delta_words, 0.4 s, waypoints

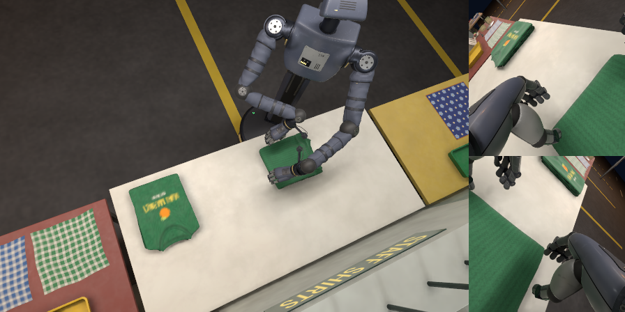R 395 1484 660, 4 100 2, -88 5 -47, 57, tips 15 11 125, 21 83 126, 4 83 125, -12 83 122, -28 86 109. L 399 1485 456, 4 100 1, 100 -4 8, 57, tips 15 -11 124, 21 -83 125, 4 -83 125, -12 -83 122, -28 -85 109. Base. Camera 1584, 10 93 35, 99 -11 0

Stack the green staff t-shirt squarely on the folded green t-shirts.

R left 20 down 2 near 15 tipaway 1 tipright 1 close 9t500503500i501497500m500497500r500495500l500496500 L right 5 down 3 near 10 ccw 3 tipright 1 close 13t500492500i500505500m500503500r500505500l500505500 B500500500
